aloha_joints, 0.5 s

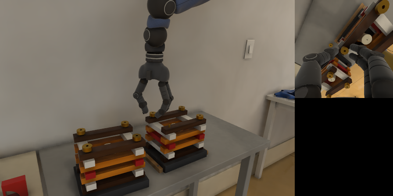R joints 121 32 -125 113 -64 16 -32, 715 -169 182, 1 0 -100, -95 -31 -1, 32, tips 0 -28 177, 15 27 178, -15 27 178. Torso joints 630. Base. Camera 261 379 456, 63 -72 -31, -75 -66 2
[2.104, 0.567, -2.183, 1.969, -1.119, 0.281, -0.556, 0.21, 0.000, -0.028, 0.177, 0.015, 0.027, 0.178, -0.015, 0.027, 0.178, 0.630, 0.000, 0.000, 0.000]

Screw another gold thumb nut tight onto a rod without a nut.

[2.156, 0.533, -2.266, 1.977, -1.035, 0.309, -1.489, 0.21, 0.000, -0.028, 0.177, 0.015, 0.027, 0.178, -0.015, 0.028, 0.178, 0.631, 0.000, 0.000, 0.000]
